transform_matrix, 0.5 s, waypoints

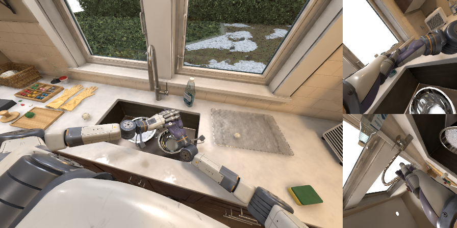R 500 169 1127, 30 36 88, 56 68 -47, 29, tips 56 104 74, 27 143 97, 4 153 102, -17 145 97, -39 121 88. L 473 193 1006, 46 -37 -81, -62 51 -59, 29, tips 56 -104 75, 26 -141 100, 4 -154 101, -18 -145 98, -39 -120 89. Base. Head 22 48. Camera 124 29 1549, 62 25 -74, 38 -93 0
right matrix: 0.774 0.558 0.299 0.500 -0.633 0.684 0.363 0.169 -0.002 -0.471 0.882 1.127; gripper: 0.029; thumb: 0.056 0.104 0.074; index: 0.027 0.143 0.097; middle: 0.004 0.153 0.102; ring: -0.017 0.145 0.097; little: -0.039 0.121 0.088
left matrix: -0.633 -0.624 0.458 0.473 -0.774 0.511 -0.374 0.193 -0.001 -0.591 -0.806 1.006; gripper: 0.029; thumb: 0.056 -0.104 0.075; index: 0.026 -0.141 0.100; middle: 0.004 -0.154 0.101; ring: -0.018 -0.145 0.098; little: -0.039 -0.120 0.089
base: 0.000 0.000 0.000
head: 0.385 0.839

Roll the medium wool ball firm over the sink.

right matrix: 0.774 0.558 0.299 0.499 -0.633 0.684 0.362 0.169 -0.003 -0.470 0.883 1.128; gripper: 0.030; middle: 0.004 0.154 0.102; ring: -0.018 0.145 0.098; little: -0.040 0.123 0.085
left matrix: -0.632 -0.626 0.456 0.436 -0.775 0.511 -0.373 0.171 0.001 -0.590 -0.808 1.005; gripper: 0.028; index: 0.026 -0.144 0.096; middle: 0.004 -0.153 0.103; ring: -0.017 -0.146 0.096; little: -0.040 -0.123 0.085
